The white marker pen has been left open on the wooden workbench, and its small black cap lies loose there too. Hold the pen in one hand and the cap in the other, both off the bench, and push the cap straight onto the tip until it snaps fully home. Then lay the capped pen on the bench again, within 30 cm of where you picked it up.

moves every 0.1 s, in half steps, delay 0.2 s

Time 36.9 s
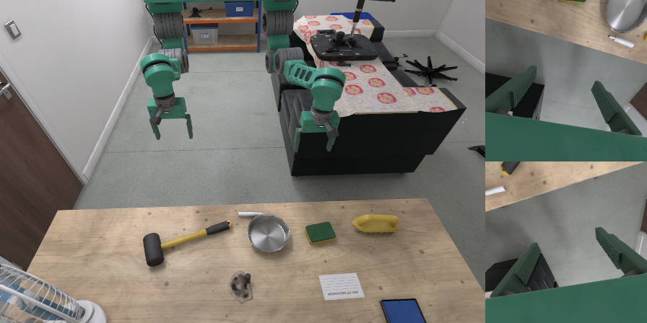C547 R439658426500600500400500497104e426631513 L560664416500600500400500496104e546628505

hold
B500500497
B501499488
B502498477
B503497465
B504496454
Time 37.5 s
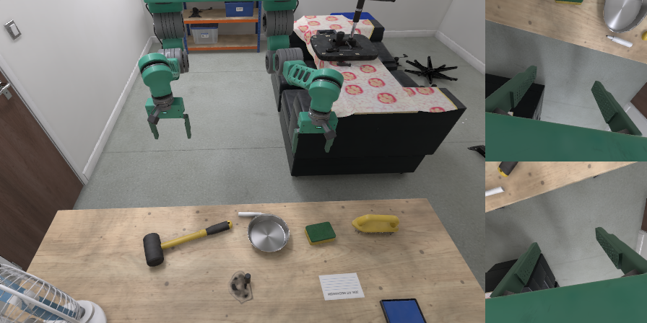C547 R436658427500600500400500499104e425631513 L556664414500600500400500499104e545628504

B505495445
B506494437
B506493430
B506493426
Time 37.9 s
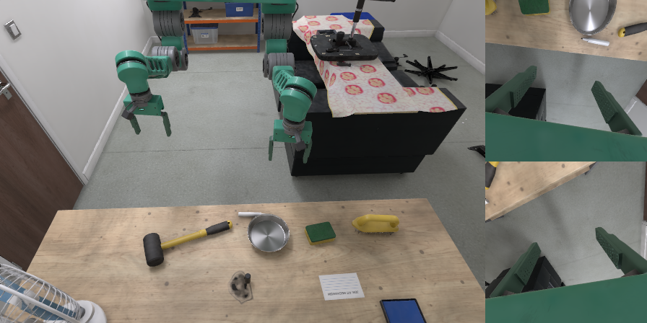C547 R416658433500600500401500513104e418631519 L533664402500600500401500513104e536628495

B506493422
B507493421
B507493422
B506493424
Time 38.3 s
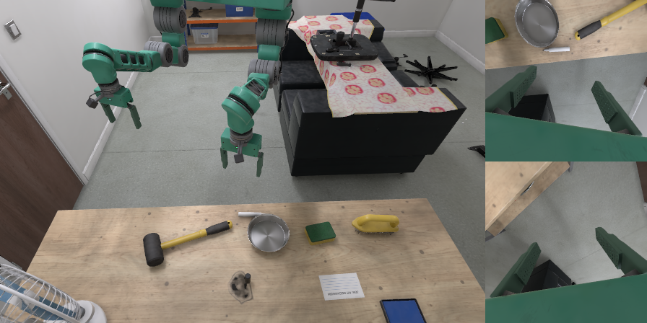C547 R386658447500600500406500535104e408631531 L493664391500600500406500535104e518627481

B506493428
B505494435
B505495442
B504496451
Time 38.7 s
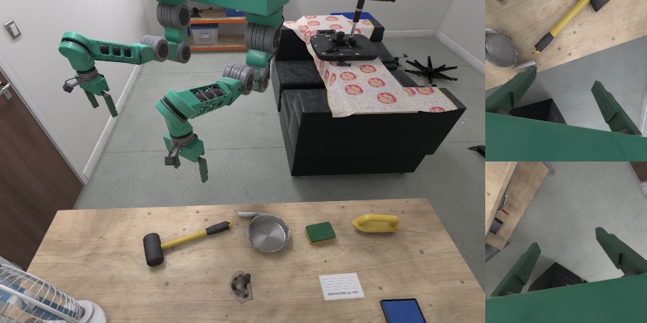C547 R361658468500600500417500555104e401631545 L453664390500600500417500555104e496627471

B503497461
B503498471
B502498483
hold
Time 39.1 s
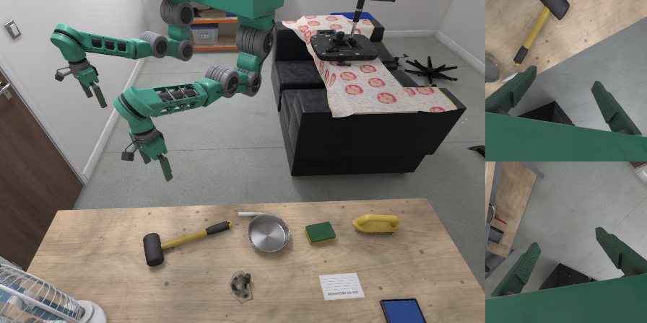C547 R347658484500600500426500567104e398631556 L427664393500600500426500567104e479627467

hold
hold
hold
hold
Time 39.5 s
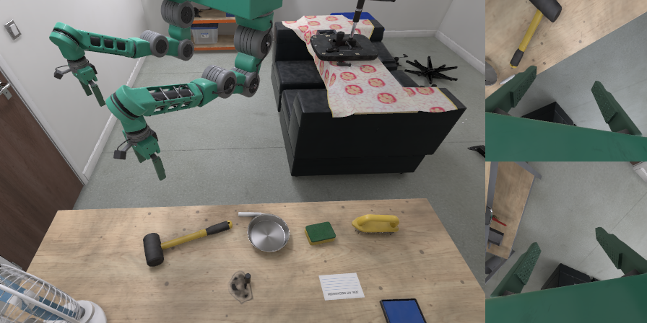C547 R346658485500600500426500567104e397631557 L425664394500600500426500567104e478628467

hold
L512506490497496500460
L529512476496492501460
L554522455493486501460
L570528440490480500500
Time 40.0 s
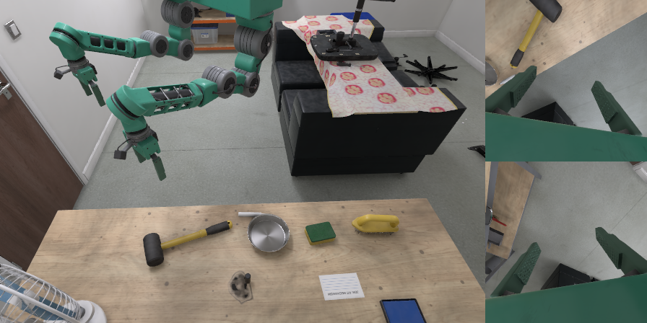C547 R346658486500600500426500567104e397631557 L426665392500600499425501566104e479629467

L583534428487476500500
L590536423486474502460
L591536422484474503460
L590536420484474503461
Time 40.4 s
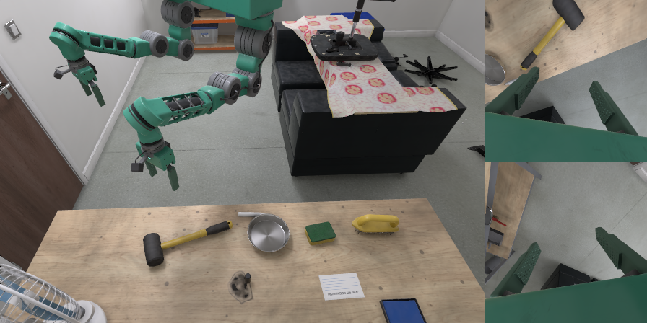C547 R346658486500600500426500567104e397631557 L438669382500600493418504557090e483634465

L593536421484474503500
L593536421484474503500
L593534421485474504500
L590536420484474506500
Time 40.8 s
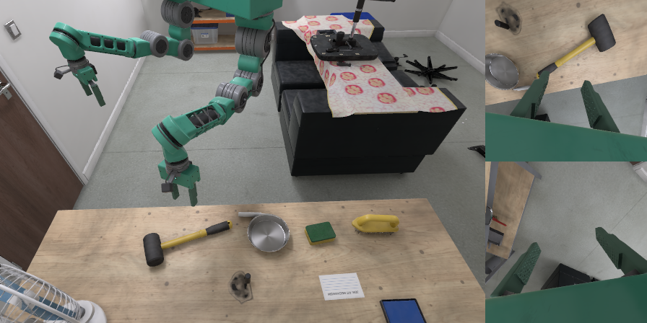C547 R346658486500600500426500568104e397631557 L459678365500598482408507539049e491643460

L591536419484474506500
L591536422485474507500
L593534421484474508500
L593532421484476508500
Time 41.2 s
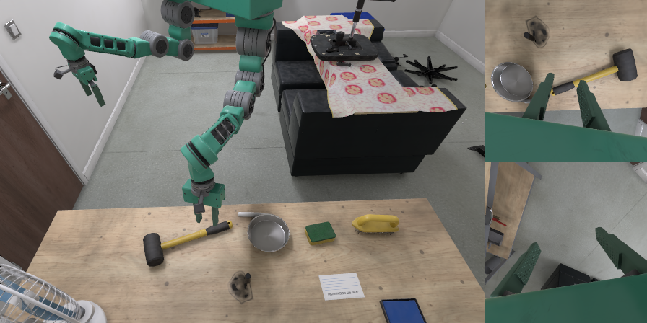C547 R346658486500600500426500568104e397631557 L477685350501596473402507521042e498647455

L588534424484476508500
L579530429485478507500
L562524443489484506500
L542514463491490505500
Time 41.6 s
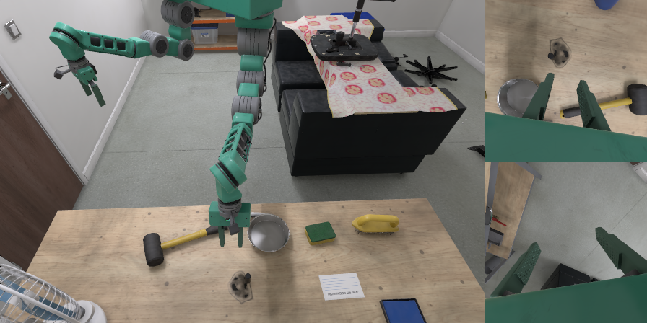C547 R346658486500600500426500567104e397631557 L495692335501593464400502504042e504648450

L520508481494494502500
hold
hold
hold
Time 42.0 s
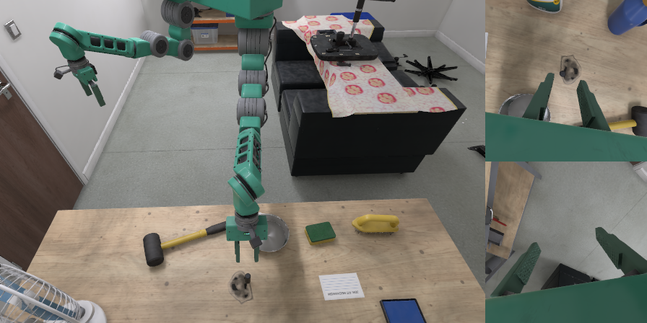C547 R346658486500600500426500568104e397631557 L503695328501591460400500497042e507647448

hold
R500504500 L500504500
R500518500e499518498 L500516500e500510500
R500536500e500534500 L500536500e501524502
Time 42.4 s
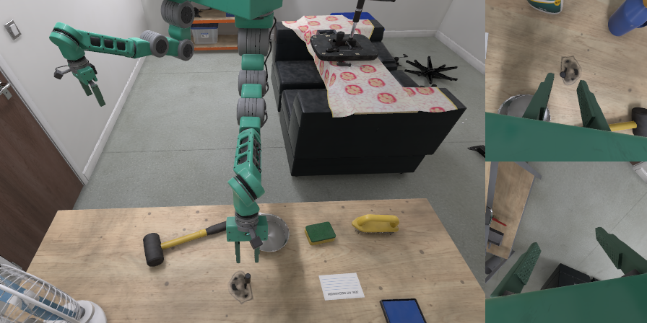C547 R346658486500600500426500568104e397631557 L503695328501591459400500497042e507647448

R501546502e500544500 L501546502e501534502
R500542500e500540500 L500542500e500538500
R500538500e500538500 L500536500e500538500
R500536500e500536500 L500536500e500536500
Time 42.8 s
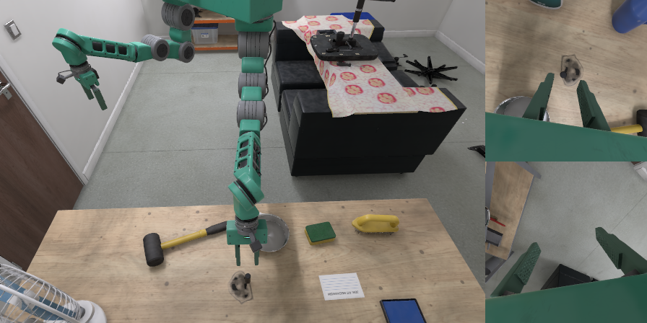C547 R346664486500600500426500567104e398636557 L503701328501591459400500497042e507651448

R500534500e500534500 L500534500e500534500
R500528500e500528500 L500528500e500534497
Re500516497 Le500524497
hold
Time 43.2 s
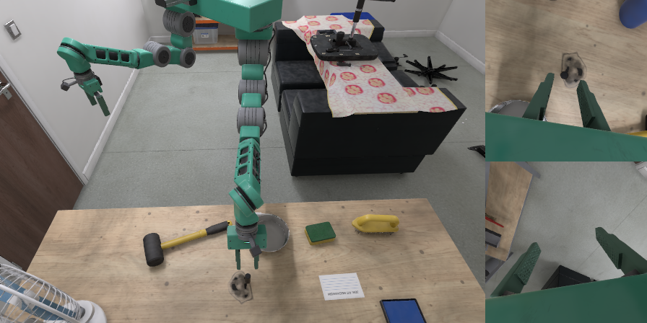C547 R346671486500600500426500568104e398644557 L503708328501591459400500497042e507658448

hold
hold
hold
L500512497
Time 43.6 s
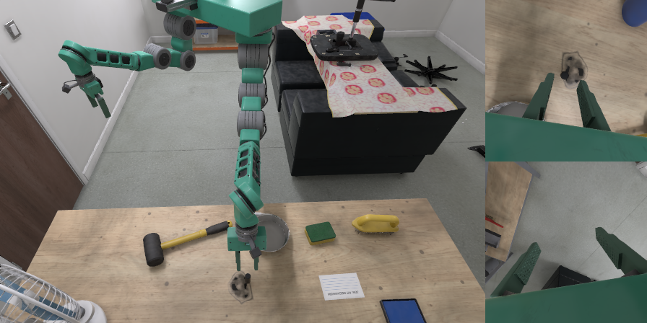C547 R346673485500600500426500568104e397646556 L503709328501591459400500497042e507661448

L502526493
L501544489
L501556486
L500556487
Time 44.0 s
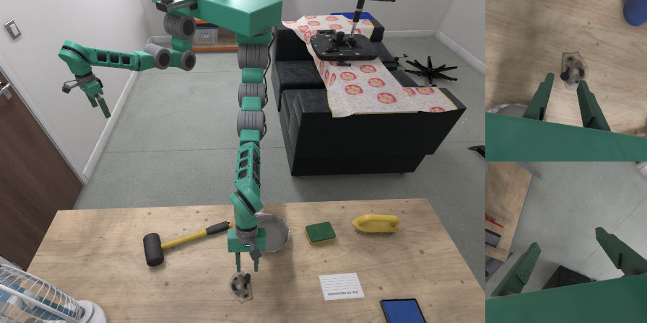C547 R346673486500600500426500568104e397646557 L503713327501591459400500497042e507661447

L501548489500500500460
L501532492500500500460
L501518494500500500460
L500508497
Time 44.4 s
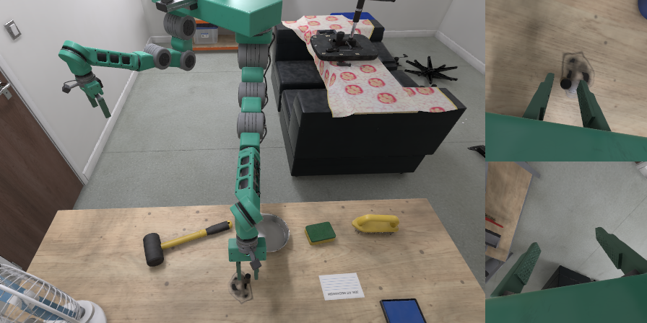C547 R346673486500600500426500568104e397646557 L503723325501592460400500497042e507661444

L500504500500500500461
L500502500
hold
hold
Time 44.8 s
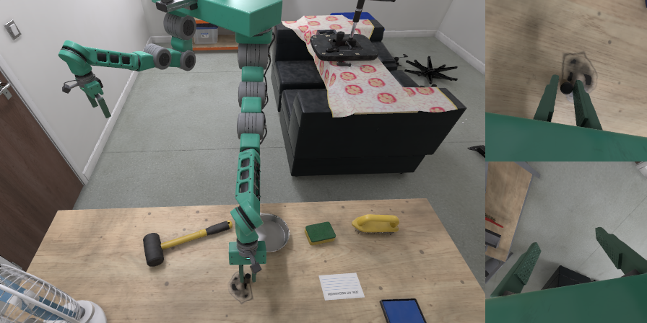C547 R346673486500600500426500568104e397646557 L503724324501592460400500497022e507661444

hold
hold
hold
L500490500
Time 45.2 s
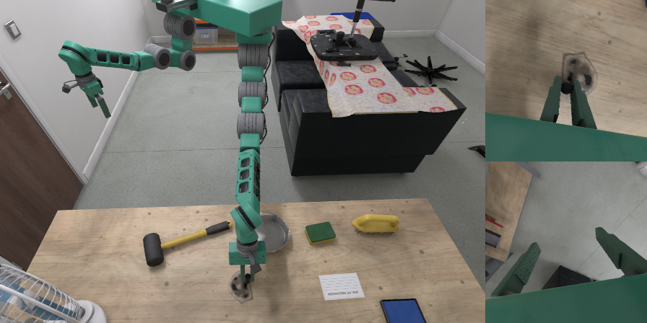C547 R346673486500600500426500568104e397646557 L503724324501592460400500497017e507660444

L500476500
L498450501501500502500
L497428503504502502500
L489406506507504505500
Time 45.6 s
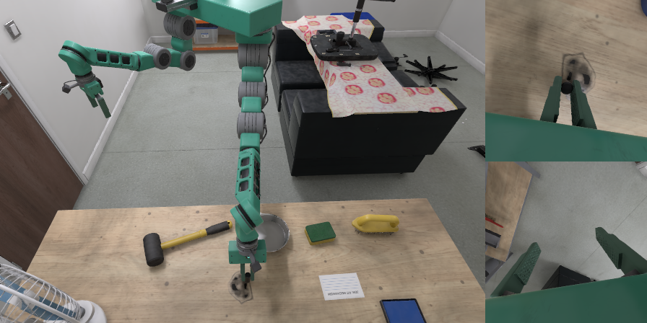C547 R346673486500600500426500568104e397646557 L503722324501592460400500497017e507660444

L476400512509506505500
L454408525512506505500
L430426537512508505500
L410452548512508505500
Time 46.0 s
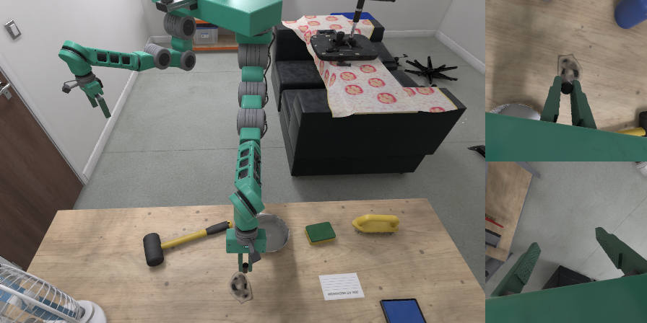C547 R346673485500600500426500568104e397646557 L498701326497593465400497500017e506654443

L397472554511506507500
L392486558512506508500
L388494559514506507500
L388498559512508505500
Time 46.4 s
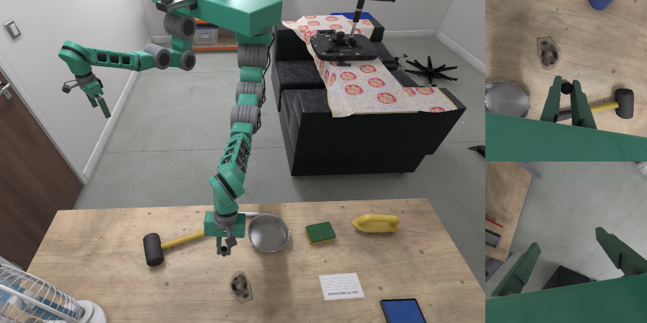C547 R346673486500600500426500568104e397646556 L482694335492595470400493503017e501653445

L388502559511508507500
L394504557511506507500
L403502552511506507500
L424500540
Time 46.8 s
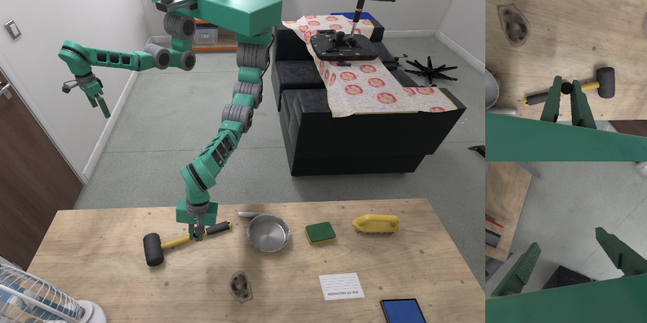C547 R346673486500600500426500568104e397646556 L458694348486597479401487508017e492655449

L446500529505504503500
L473502515
hold
L500500500
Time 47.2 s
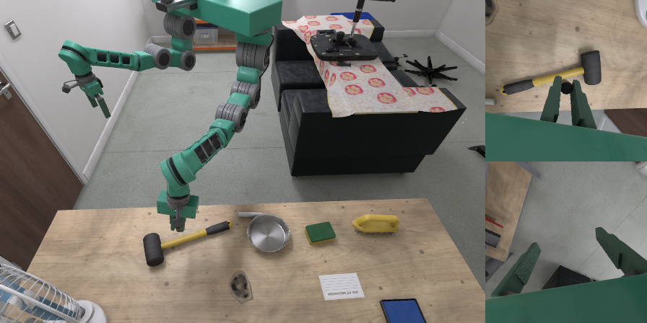C547 R346673486500600500426500568104e397646556 L446694354484597483402485510017e488656451

hold
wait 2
B500500501
B499504506
B498510516
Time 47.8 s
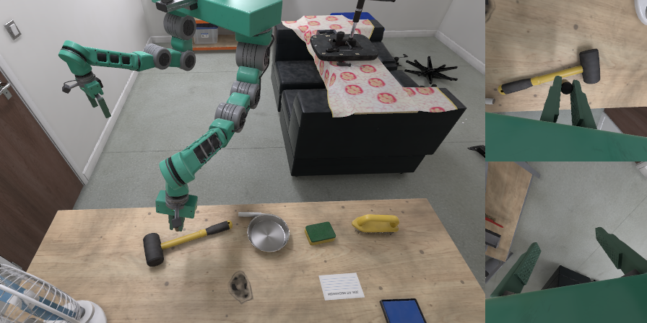C547 R346673486500600500426500567104e397646556 L446694354483597483402485510017e488655451

B493514528
B487516540
B482519550
B480524559
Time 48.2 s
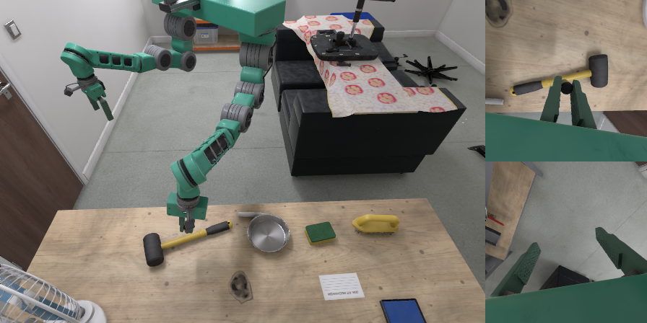C547 R352673479500600500423500564104e401646552 L458694351484597482401485505017e496655450

B478529566
B477533571
B477537576
B478540579
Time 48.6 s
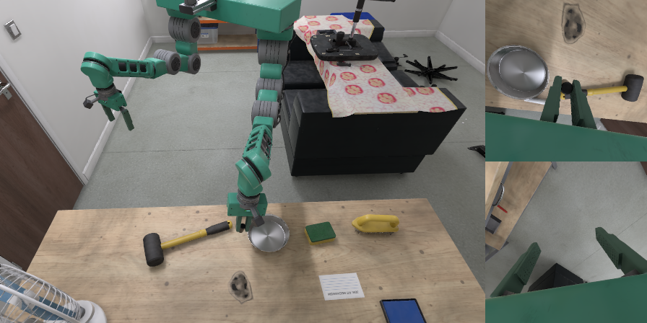C547 R384673457500600500412500548104e420646537 L513694354488597480402485486017e535655459

B480541579
B483542577
B486542574
B489540569
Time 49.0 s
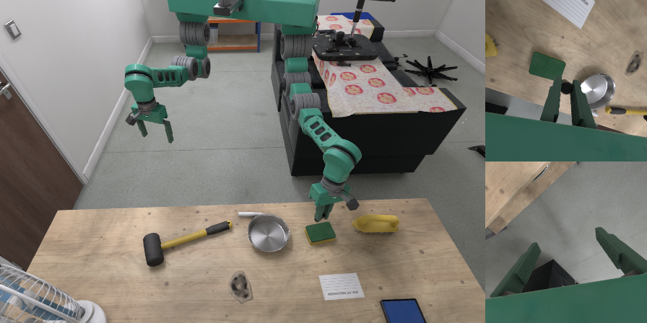C547 R429673437500600500403500526104e445646522 L578694366493597477408485463017e575655474

B491536562
B492530553
B494525543
B495519533
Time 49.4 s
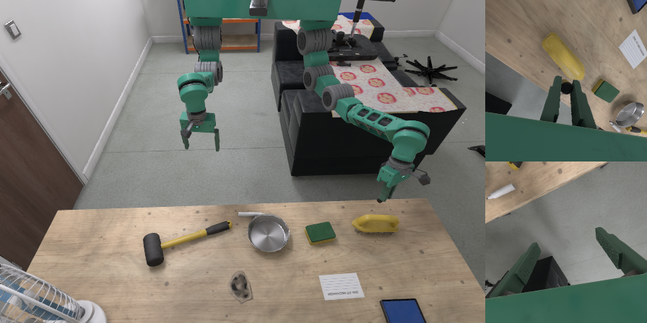C547 R471673425500600500400500506104e468646512 L631694386497597476417485446017e605655489

B497513522
B499506510
hold
hold
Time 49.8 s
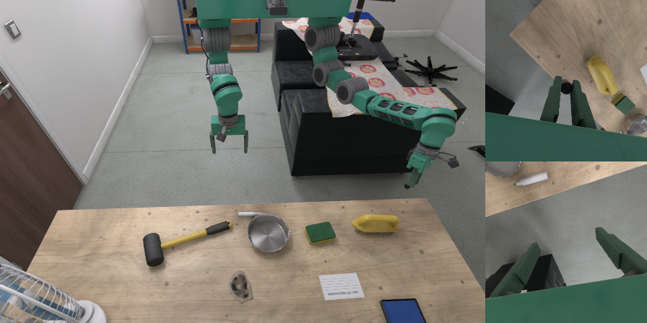C547 R489673423500600500400500498104e476646510 L652694397500597476422485439017e615655496

hold
hold
hold
hold
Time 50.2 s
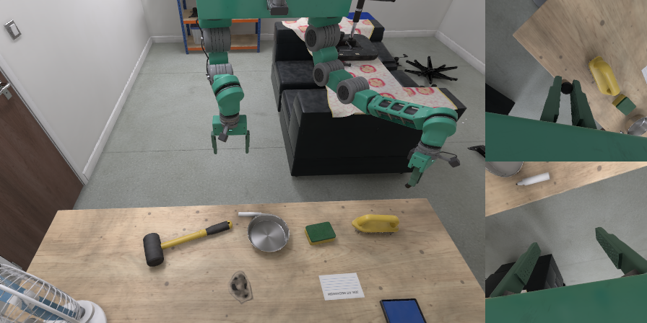C547 R489673423500600500400500497104e476646509 L652694397500597476422485439017e615655496

R503508495500492500460 L483494498501502502500
R505518488500482500460 L463486497501504504500
R511534475500468500460 L431474492502508509500
R513546466500456500500 L406464490503510513500
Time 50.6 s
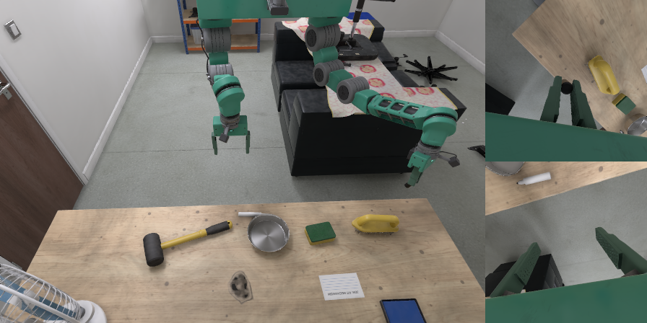C547 R490675422500600500400500492104e477647509 L649693397498597477422484440017e614655496

R518554459500446500460 L389454488504512515500
R520556458498442501460 L383452488504514515500
R520560458497440500460 L379452489503514516500
R520560458499440498460 L379454489504514517500
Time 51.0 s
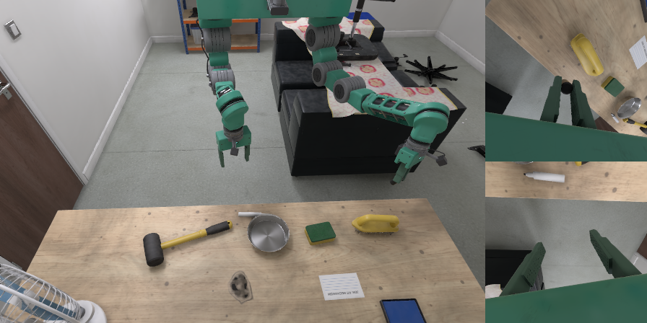C547 R492683416500600501407500464078e478650504 L632686395490597479419479444017e610653494

R518560456499440498500e510506471 L379452489504514517500
R520556452499442498500e510500468 L380450487504514517500
R522556451497442500500e510496468 L379452489501514517500
R522556451497440500500 L377454490501514517500
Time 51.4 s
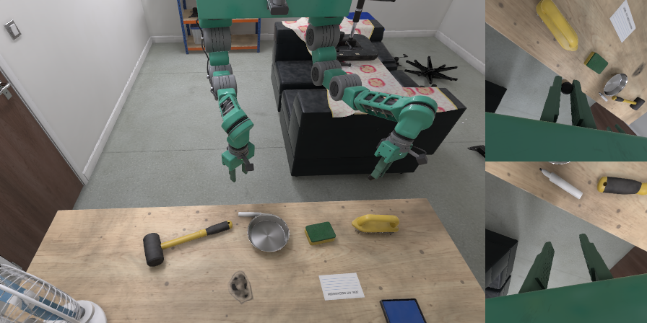C547 R496695407500600501429501430042e480653498 L608677393477596483417472452017e604649491

R523552452497440500500 L379450489501514517500e463466481
R523552450500440500500 L380450487501512517500e465462480
R523546447498444501500 L386452488501512517500
R522542451497448500500 L393458490502512514500
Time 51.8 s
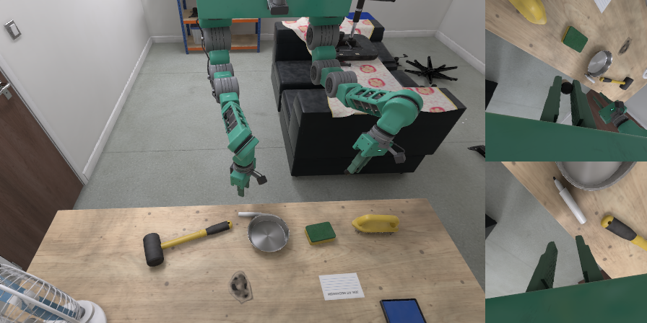C547 R500706398500600501462500407034e482651491 L584667390465593486417463459017e597643487

R515530462497460500500 L418468492502510512500
R510520474499472498500 L446478495499506508500
R506510485 L473490499
R505506493499494498500 L489494499
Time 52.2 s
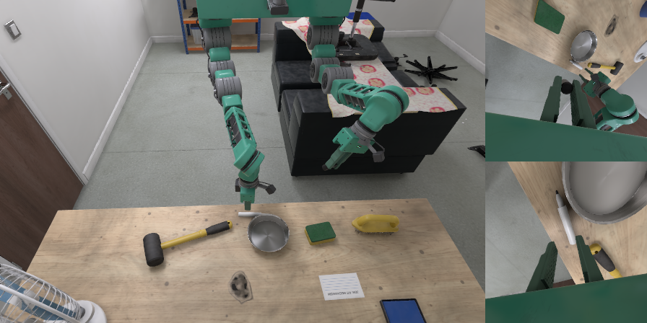C547 R504713389500600500495500400034e485645481 L564659388456589490418455465017e590636483

hold
hold
hold
hold
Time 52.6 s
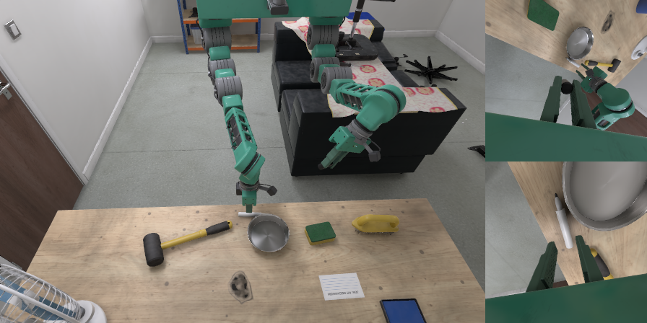C547 R505714388500600500498500400034e485644480 L563658388455589490418454466017e590636483

R498512501
R497526500
R496546501501500502500
R497556500
R499556498 L500500500
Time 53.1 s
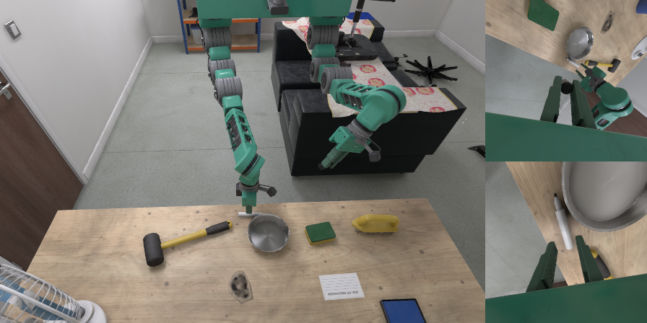C547 R505717388500600500498500400034e485645480 L563658388455589490418454466017e590636483

R500548500500502500466
R500532500
R500520500
R500508497e497520505
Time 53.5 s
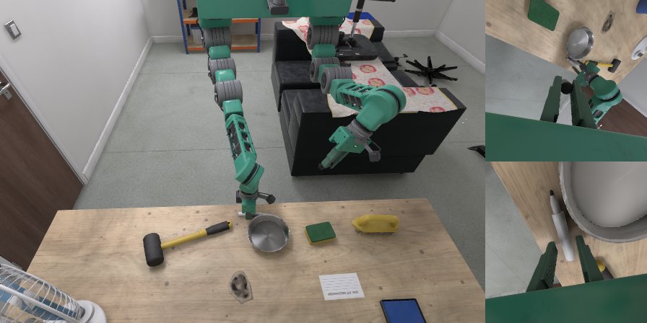C547 R504727388500600501498501400034e486648479 L563659388455589490418454466017e590636483

hold
hold
hold
hold
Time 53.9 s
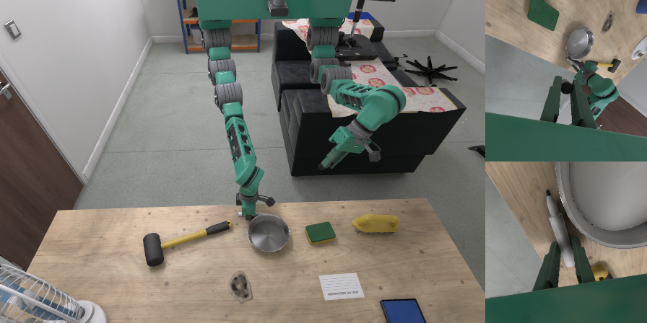C547 R504730388500600500497500400018e486651479 L563659388455589490418454466017e590637483

hold
hold
hold
R500488500 L502498499
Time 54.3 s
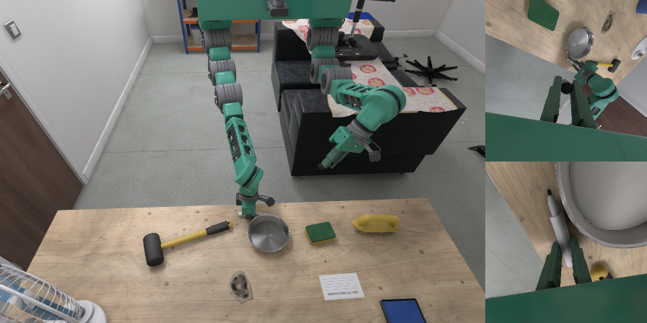C547 R504730388500600500497500400016e486651479 L563658388455589490418454466017e590637483

R500474500e496510508
R500450500497500500500e497518513 L505496496501502502500
R503434500496504498500e498520517 L507494496
R510418497486512493500 L509490495
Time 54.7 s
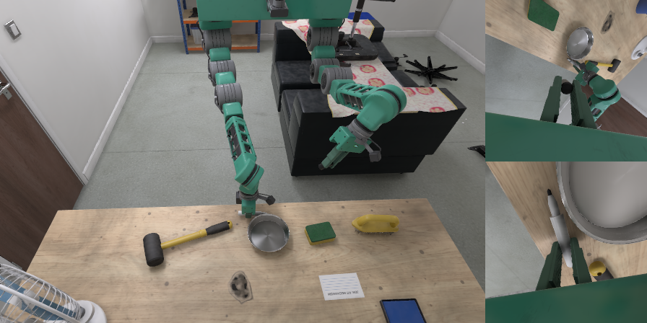C547 R504726388500600500497500400016e485651480 L563658388455589490418454466017e590637483

R519416495478520489500 L508492494
R537422501469526484500 L509492495502502499500
R556426505462532479500 L509492495
R574434508460534474500 L508492494501502502500
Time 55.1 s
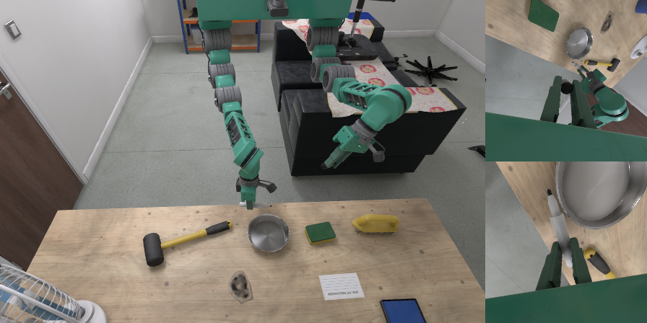C547 R508709387505599485485486402016e484661488 L565657387454589491418454466017e591633481

R584442511460536471500 L505498496
R590448511460534468500 L502502499
R593448511461532465500 L498506501500502500500
R592448514462530464500 L494510505
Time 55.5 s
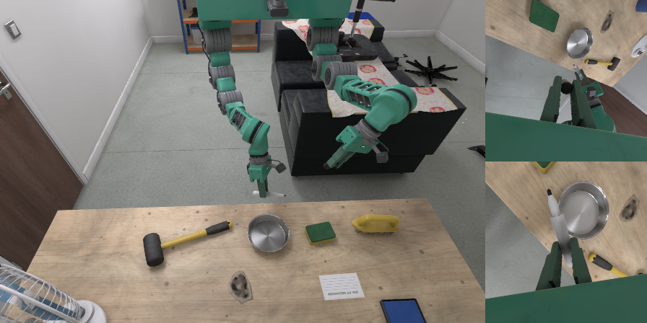C547 R523696389516589457458466416016e487674501 L566656386454588492418454467017e592630480

R592448514462528461500 L491510505501502502500
R588450515464526460500 L493510504
R580454515468522462500 L493510504
R561464511476516471500 L494508502500502500500
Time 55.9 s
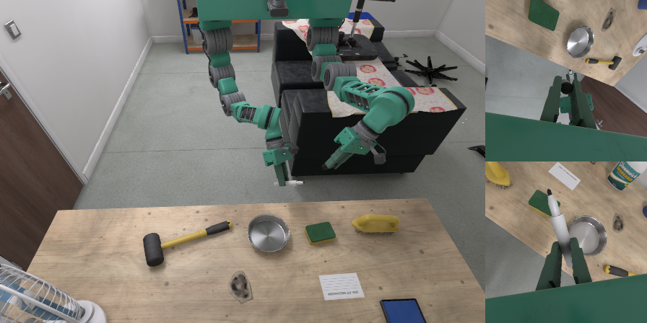C547 R541686392526569433434462436016e489683512 L565658387453588494418454467017e591632480

R539474506483510480500 L497504503
R520486502490506488500 L498500501
R508494501
R503500500
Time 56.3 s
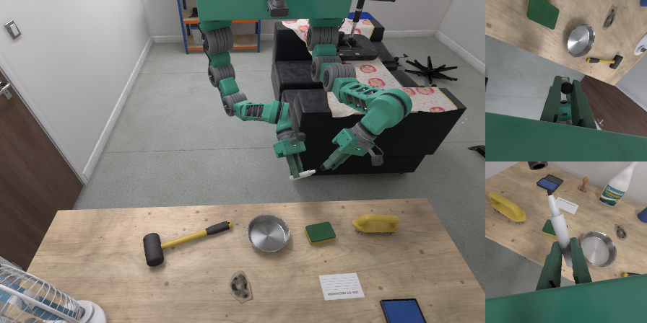C547 R550681394529556423423465446016e490686517 L564659387453588494417454468017e591633481

hold
hold
hold
L496506501
L493510504
